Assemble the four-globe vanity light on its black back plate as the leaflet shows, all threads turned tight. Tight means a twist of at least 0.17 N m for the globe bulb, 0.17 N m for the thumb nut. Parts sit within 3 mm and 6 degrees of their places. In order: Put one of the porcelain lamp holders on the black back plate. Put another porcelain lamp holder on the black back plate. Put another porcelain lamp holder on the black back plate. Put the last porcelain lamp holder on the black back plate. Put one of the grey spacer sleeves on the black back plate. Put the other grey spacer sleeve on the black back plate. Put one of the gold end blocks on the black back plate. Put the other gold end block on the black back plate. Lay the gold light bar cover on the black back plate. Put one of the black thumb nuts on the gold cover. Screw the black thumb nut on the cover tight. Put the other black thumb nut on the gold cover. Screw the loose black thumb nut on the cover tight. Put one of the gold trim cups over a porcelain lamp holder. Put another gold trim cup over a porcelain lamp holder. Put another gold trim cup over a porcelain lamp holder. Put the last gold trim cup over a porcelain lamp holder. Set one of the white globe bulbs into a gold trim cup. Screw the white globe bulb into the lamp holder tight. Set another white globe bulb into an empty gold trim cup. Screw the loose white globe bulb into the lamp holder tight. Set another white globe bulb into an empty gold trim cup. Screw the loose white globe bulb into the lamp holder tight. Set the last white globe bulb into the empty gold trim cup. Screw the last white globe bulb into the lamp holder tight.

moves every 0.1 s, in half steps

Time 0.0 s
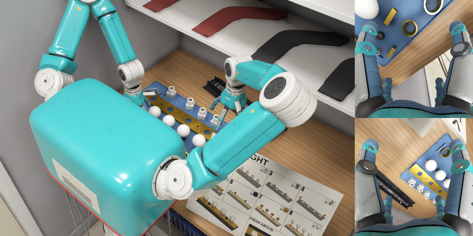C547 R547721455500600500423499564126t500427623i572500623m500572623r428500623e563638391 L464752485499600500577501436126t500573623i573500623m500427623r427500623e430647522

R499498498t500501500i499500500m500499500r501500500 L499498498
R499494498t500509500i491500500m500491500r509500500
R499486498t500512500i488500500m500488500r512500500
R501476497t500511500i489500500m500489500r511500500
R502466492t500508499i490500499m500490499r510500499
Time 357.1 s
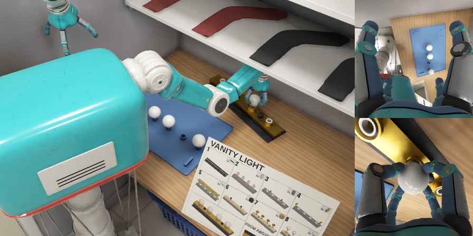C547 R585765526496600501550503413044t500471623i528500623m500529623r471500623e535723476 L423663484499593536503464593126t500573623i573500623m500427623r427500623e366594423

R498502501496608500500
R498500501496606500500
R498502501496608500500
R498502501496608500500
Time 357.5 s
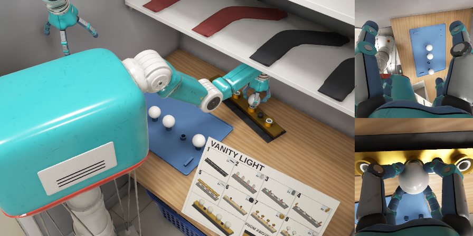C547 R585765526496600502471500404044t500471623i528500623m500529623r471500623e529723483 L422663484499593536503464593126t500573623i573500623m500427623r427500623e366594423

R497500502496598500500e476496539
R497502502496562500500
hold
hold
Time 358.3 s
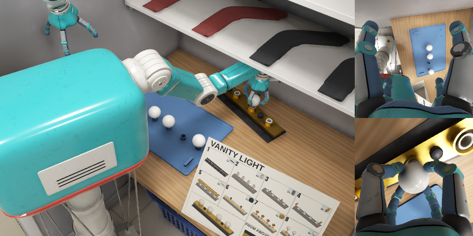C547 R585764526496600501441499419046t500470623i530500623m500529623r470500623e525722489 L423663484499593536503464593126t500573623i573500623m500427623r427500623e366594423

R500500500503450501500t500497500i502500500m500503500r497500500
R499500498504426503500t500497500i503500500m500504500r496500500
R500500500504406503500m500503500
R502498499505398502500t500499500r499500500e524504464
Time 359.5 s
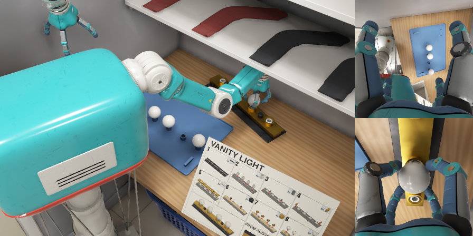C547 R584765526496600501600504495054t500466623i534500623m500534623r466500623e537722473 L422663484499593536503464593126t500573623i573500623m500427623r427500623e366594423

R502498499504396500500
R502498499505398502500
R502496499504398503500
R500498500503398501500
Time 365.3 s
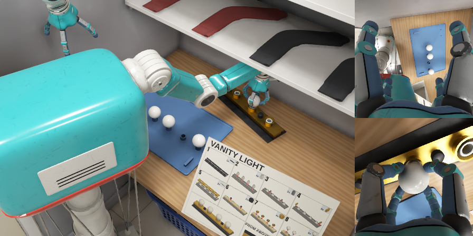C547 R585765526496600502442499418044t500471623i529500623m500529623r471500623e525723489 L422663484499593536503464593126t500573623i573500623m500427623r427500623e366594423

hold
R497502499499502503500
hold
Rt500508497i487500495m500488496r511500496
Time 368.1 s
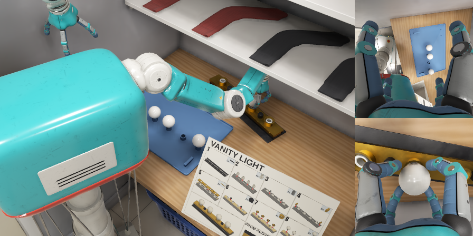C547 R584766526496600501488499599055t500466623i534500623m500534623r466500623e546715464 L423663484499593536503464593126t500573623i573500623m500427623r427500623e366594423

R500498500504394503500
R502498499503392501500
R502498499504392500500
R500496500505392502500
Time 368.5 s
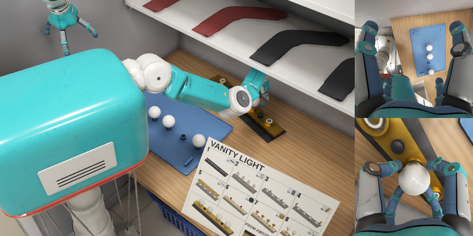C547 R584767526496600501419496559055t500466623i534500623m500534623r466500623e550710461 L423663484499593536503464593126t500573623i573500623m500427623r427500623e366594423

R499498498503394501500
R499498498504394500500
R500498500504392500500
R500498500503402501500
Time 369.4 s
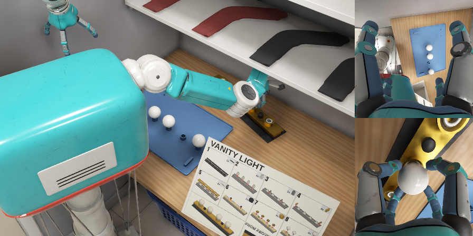C547 R584767526496600501410497457055t500466623i534500623m500534623r466500623e554704459 L422663484499593536503464593126t500573623i573500623m500427623r427500623e366594423

Ri495500500m500495500r504500500
R499498503500502500500t500504500
R499498503500506500500i495500500m500495500r504500500
R500498500500510500500t500501500i499500500m500499500r501500500
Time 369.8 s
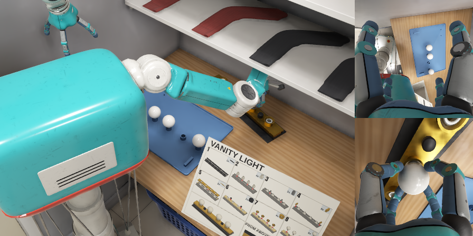C547 R583767526496600501409497460048t500469623i530500623m500531623r469500623e554705460 L422663484499593536503464593126t500573623i573500623m500427623r427500623e366594423

R500500500498520501500t500506498i491500497m500491497r508500498e493510504
R500500500497536499500t500511496i484500494m500484494r516500495
R500500500497568499500t500514495i480500492m500479492r520500493
R500498500497596499500
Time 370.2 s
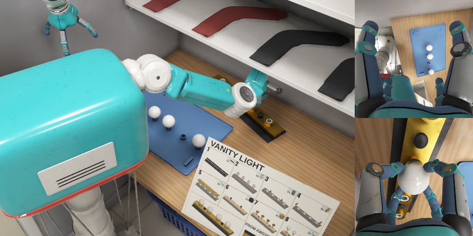C547 R584767526496600501400496497045t500470622i529500623m500529623r470500623e553707460 L422663484499593536503464593126t500573623i573500623m500427623r427500623e366594423

R502500499497606499500m500481493
R502500499496610500500
R499500498496610500500
R499500498496610500500
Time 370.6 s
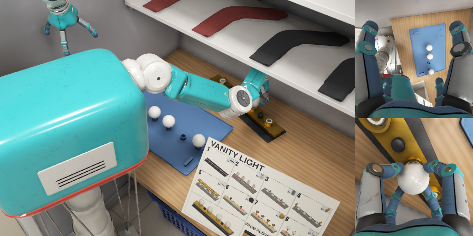C547 R584766526496600501430496571045t500471622i528500623m500529623r470500622e550710462 L422663484499593536503464593126t500573623i573500623m500427623r427500623e366594423

R501500497496612500500e480524513
R501500497496612500500
R499500498496612500500
R499500498494610501500
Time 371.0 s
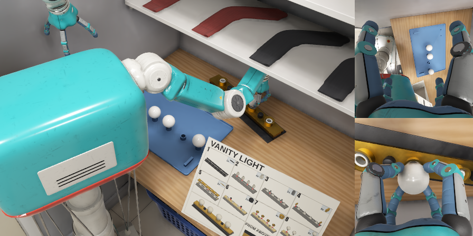C547 R584766526496600502506498600045t500471622i528500623m500529623r470500622e546715464 L422663484499593536503464593126t500573623i573500623m500427623r427500623e366594423

R501500497494610501500
R501500497496610500500
R499500498496610500500
R499502498496610500500
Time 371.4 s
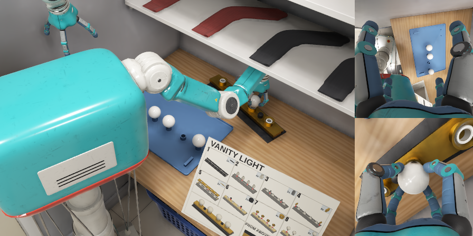C547 R584766526496600502577502563044t500471622i528500623m500529622r470500623e542719468 L422663484499593536503464593126t500573623i573500623m500427623r427500623e366594423

R499502498494610501500
R499502498494610501500
R499502498496610500500
R499502498496612500500
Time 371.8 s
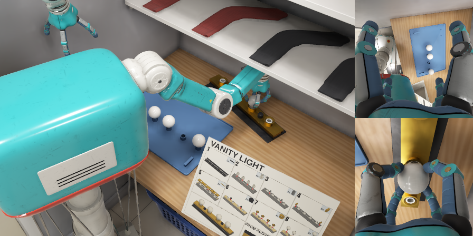C547 R585766526496600502599504485044t500471622i528500622m500529622r470500623e537722473 L422663484499593536503464593126t500573623i573500623m500427623r427500623e366594423

R499502498494608501500
R497502499494610501500
R497504499496610500500
R497504499496610500500
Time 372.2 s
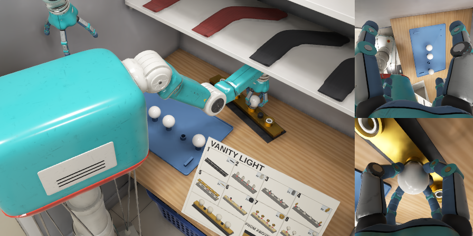C547 R585766526496600502556504417044t500471622i528500622m500529622r471500623e532724479 L422663484499593536503464593126t500573623i573500623m500427623r427500623e366594423

R497504499494610501500
R497504499494608501500
R498504501496594500500
R497504502496578500500
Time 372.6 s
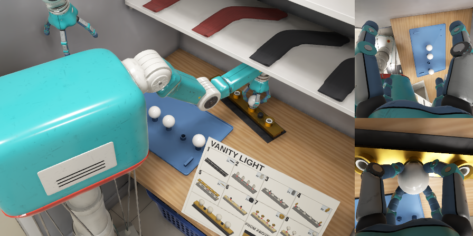C547 R585766526496600502484501401044t500471622i528500622m500529622r471500623e528723485 L422663484499593536503464593126t500573623i573500623m500427623r427500623e366594423

R497504502496558500500
R498504501498540501500
R498504501498522501500
hold
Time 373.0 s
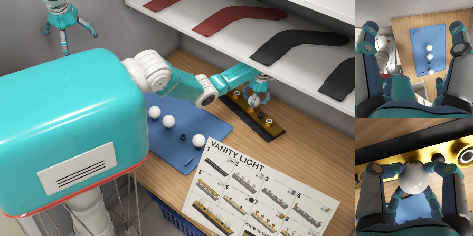C547 R585766526496600501459499409044t500471622i528500622m500529623r471500623e526723488 L422663484499593536503464593126t500573623i573500623m500427623r427500623e366594423

hold
R498502501501510502500
R498502501499520503500
R498502501498516501500
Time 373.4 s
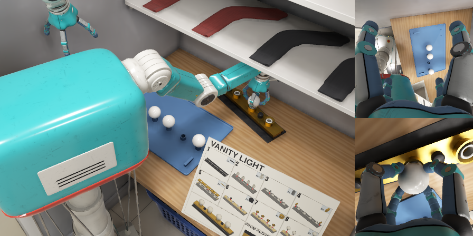C547 R585766526496600501451499413044t500471622i528500622m500529623r471500623e526723489 L422663484499593536503464593126t500573623i573500623m500427623r427500623e366594423

hold
hold
R500498500500500500500
hold
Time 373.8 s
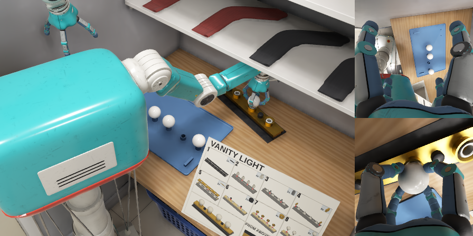C547 R585766526497600501450499413044t500471622i528500622m500529623r471500623e525723489 L423663484499593536503464593126t500573623i573500623m500427623r427500623e366594423

hold
hold
R500498500500500500500
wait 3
Rt500511496i483500494m500482493
Rt500505498i492500497m500491497r509500497
Rt500499500i500500501m500500501r499500500
Rt500498500i501500500m500502500r498500500
Rt500497500i502500500m500503500r497500500
Rt500497500i503500499m500503499r497500500
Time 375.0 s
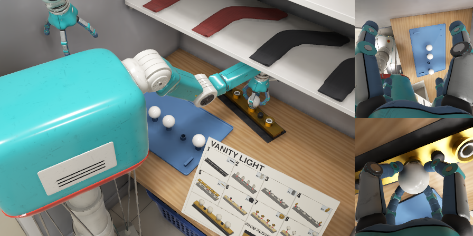C547 R585766526497600501450499413050t500468622i531500623m500531623r468500623e525723489 L422663484499593536503464593126t500573623i573500623m500427623r427500623e366594423

Rt500495500i506500500m500506500r495500500
Ri507500500
Rt500497501i505500501
Rr498500500
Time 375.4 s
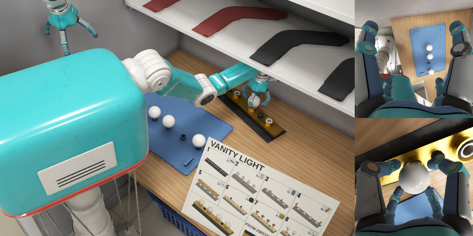C547 R585766526497600501450499413059t500464623i537500623m500536623r464500623e525723489 L422663484499593536503464593126t500573623i573500623m500427623r427500623e366594423

hold
R502492499t500499500
R500486500501500502500
R500486500502472503500
R502492499504428503500
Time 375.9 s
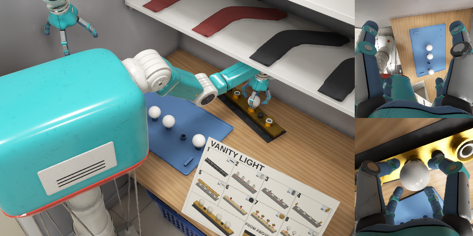C547 R585764527496600501458499409061t500463623i538500623m500537623r463500623e526722489 L422663484499593536503464593126t500573623i573500623m500427623r427500623e366594423

R503494498503400501500
R501494497504392500500
R501494497505390502500
R502496499504392503500
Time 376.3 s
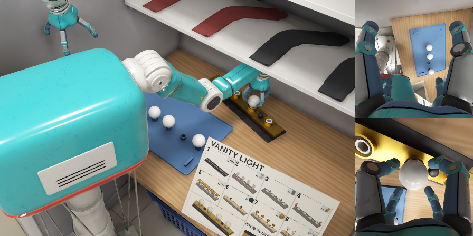C547 R585764526496600501535502406061t500463623i538500623m500537623r463500623e530723482 L422663484499593536503464593126t500573623i573500623m500427623r427500623e366594423

R502494499505392502500
R502494499505392502500
R502494499505390502500
R502494499504390503500
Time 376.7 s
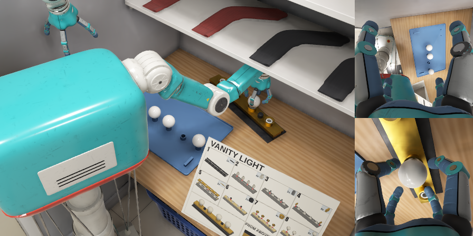C547 R585763526496600501592504462061t500463623i538500623m500537623r463500623e535722476 L422663484499593536503464593126t500573623i573500623m500427623r427500623e366594423

R502496499504390503500
R502494499505390502500
R502494499505390502500
R502494499505388502500
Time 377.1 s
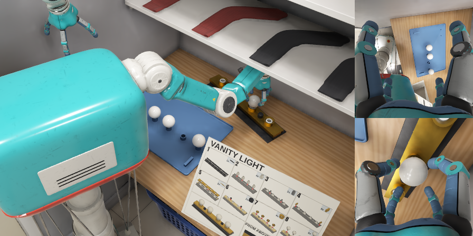C547 R585762526496600501590503543061t500463623i538500623m500537623r463500623e541719470 L422663484499593536503464593126t500573623i573500623m500427623r427500623e366594423

R503494501505390502500
R501494502504392500500
R500494500504390500500
R502494499503390501500
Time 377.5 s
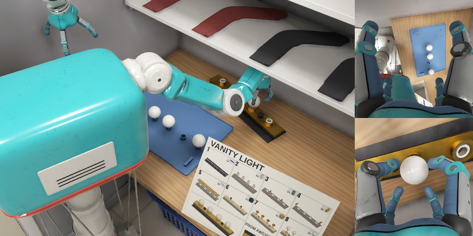C547 R585762526496600501529500596061t500463623i538500623m500537623r463500623e546715466 L422663484499593536503464593126t500573623i573500623m500427623r427500623e366594423

R502496499503420501500
R502496499503464501500
hold
hold
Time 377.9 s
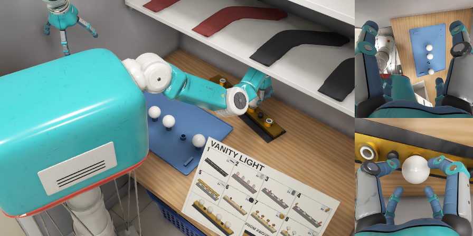C547 R585761526496600501493498600061t500463623i538500623m500537623r463500623e548713464 L422663484499593536503464593126t500573623i573500623m500427623r427500623e366594423

R498498501500500500500
R495492503499496498500
R492486507498492497500
R483486511499482494500
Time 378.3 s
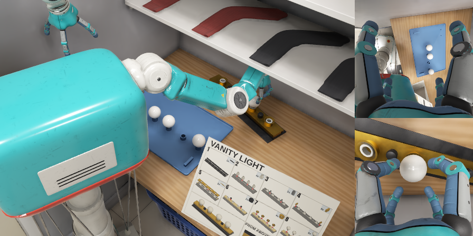C547 R584760527498600500488499599061t500463623i538500623m500537623r463500623e548713464 L423663484499593536503464593126t500573623i573500623m500427623r427500623e366594423

R474490515500474491500
R465494515499468489500
R461498517498464488500
R460498518498464488500
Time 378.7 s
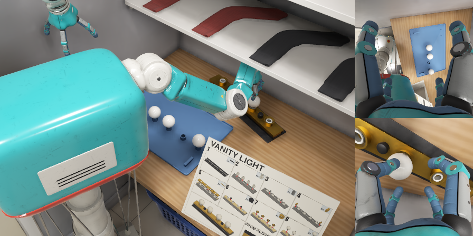C547 R576759531507600500463503593061t500463623i538500623m500537623r463500623e547714463 L422663484499593536503464593126t500573623i573500623m500427623r427500623e366594423

R461498517497464490500
R460498515496464493500
R460498515496464493500
R458496514495464496500
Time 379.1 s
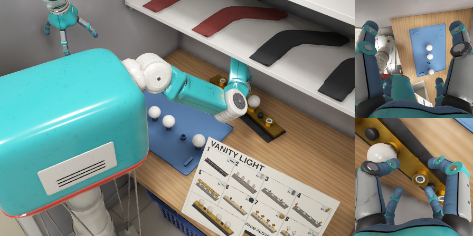C547 R567759534513599500440508579061t500463623i538500623m500537623r463500623e547715462 L422663484499593536503464593126t500573623i573500623m500427623r427500623e366594423

R459496513495466498500
R459498513495466498500
R458498512496464500500
R459498509495464503500
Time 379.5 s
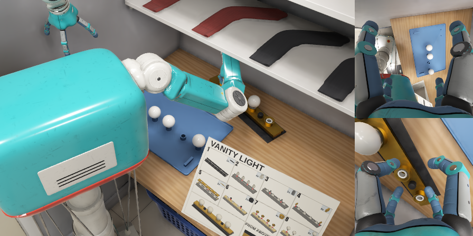C547 R558759537514599500421511560061t500463623i538500623m500537623r463500623e547714463 L422663484499593536503464593126t500573623i573500623m500427623r427500623e366594423

R459498509496466505500
R458498507495466507500
R457498505495464507500
R459498504496464509500
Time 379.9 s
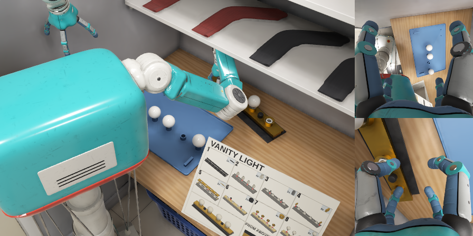C547 R549759538510599500407510536061t500463623i538500623m500537623r463500623e547713465 L422663484499593536503464593126t500573623i573500623m500427623r427500623e366594423

R458498503497464511500
R459498500497466511500
R459498495497464511500
R459500493497464511500
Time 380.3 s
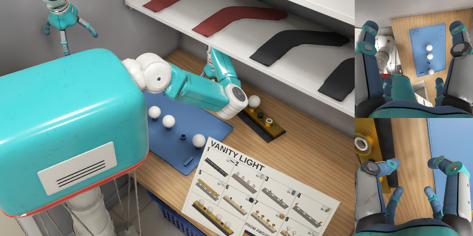C547 R539759537503600499400503509061t500463623i538500623m500537623r463500623e547713465 L422663484499593536503464593126t500573623i573500623m500427623r427500623e366594423

R458500491497466511500
R459498488498464508500
R460498486498464508500
R462500485497464506500
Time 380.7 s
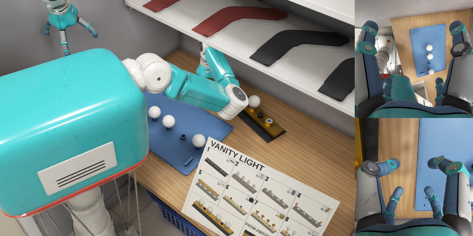C547 R530760534497600497402496482061t500463623i538500623m500537623r463500623e548713465 L422663484499593536503464593126t500573623i573500623m500427623r427500623e366594423

R461500483497464504500
R462498480497464504500e513480499
R465498478497466502500e514478501
R466500475496464500500
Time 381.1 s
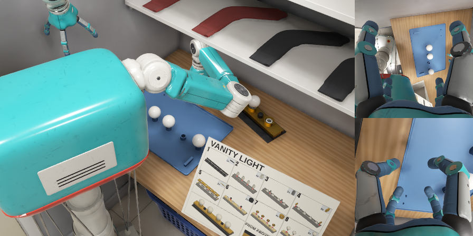C547 R522760530497600494410495456061t500463623i538500623m500537623r463500623e550710464 L422663484499593536503464593126t500573623i573500623m500427623r427500623e366594423

R463500475496464500500
R465498474496464500500
R467500473497464499500
R468500472497464499500
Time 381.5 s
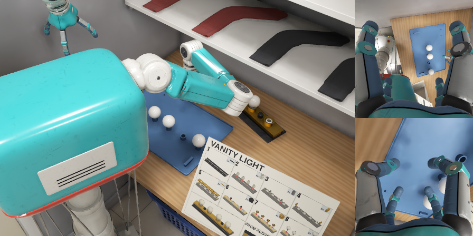C547 R515760524500600491426494433061t500463623i538500623m500537623r463500623e551708465 L422663484499593536503464593126t500573623i573500623m500427623r427500623e366594423

R467500470497464502500
R469500469497464502500
R471500468498466501500
R471500468498464501500
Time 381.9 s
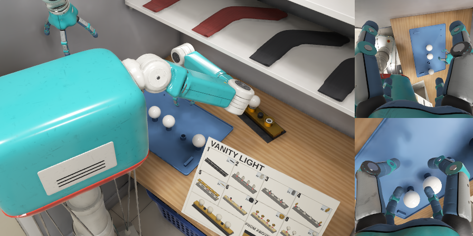C547 R508761517503599489446492416061t500463623i538500623m500537623r463500623e552706464 L422663484499593536503464593126t500573623i573500623m500427623r427500623e366594423

R472500470499464503500e502500495
R472500470500466504500
R473500467500466504500
R473500467501464506500
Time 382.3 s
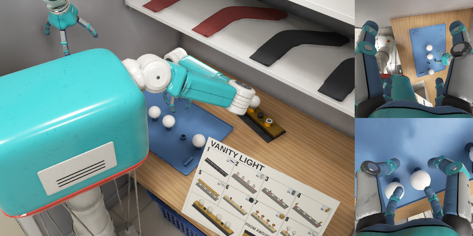C547 R502761510503599490471492405061t500463623i538500623m500537623r463500623e553706463 L422663484499593536503464593126t500573623i573500623m500427623r427500623e366594423

R472500465501464506500
R473500464501464506500
R474500466502466508500
R476500470504468507500e504500486
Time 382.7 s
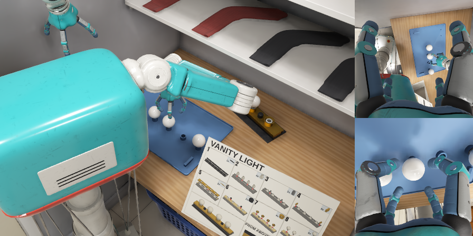C547 R496762502500600492498492400061t500463623i538500623m500537623r463500623e554704461 L422663484499593536503464593126t500573623i573500623m500427623r427500623e366594423

R477500471504470507500
R484500479503478505500
R490500487501486502500
hold
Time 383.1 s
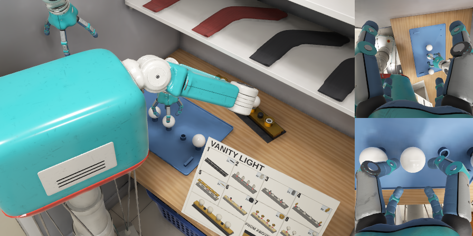C547 R493762498498600494513494401061t500463623i538500623m500537623r463500623e555704460 L422663484499593536503464593126t500573623i573500623m500427623r427500623e366594423

R499498498
hold
hold
R501510502501500502500
R504522503503500501500
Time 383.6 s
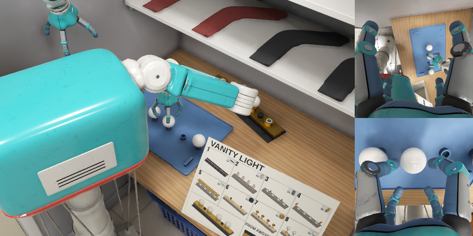C547 R493764498498600495513495401061t500463623i538500623m500537623r463500623e554704460 L422663484499593536503464593126t500573623i573500623m500427623r427500623e366594423

R506536503506500499500
R507544505508498498500
R505540504505498497500e490520487
R502530503503500498500
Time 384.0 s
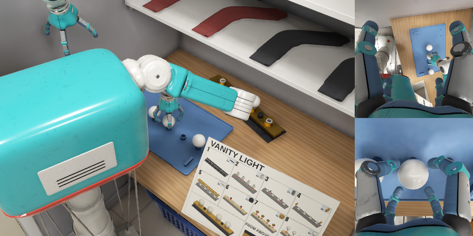C547 R494773500499600499513499401061t500463623i538500623m500537623r463500623e553707457 L423663484499593536503464593126t500573623i573500623m500427623r427500623e366594423

R501516502504500500500
hold
R502498499500500500500
hold
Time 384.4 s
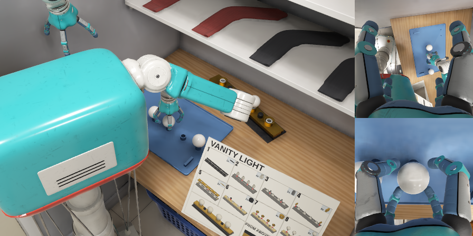C547 R494775500499600500513500401061t500463623i538500623m500537623r463500623e553708456 L422663484499593536503464593126t500573623i573500623m500427623r427500623e366594423

Rt500504500i496500500m500496500r504500500
Rt500505500i495500500m500495500
Rt500505500i495500500r504500500
Rt500505500i495500500m500495500r504500500
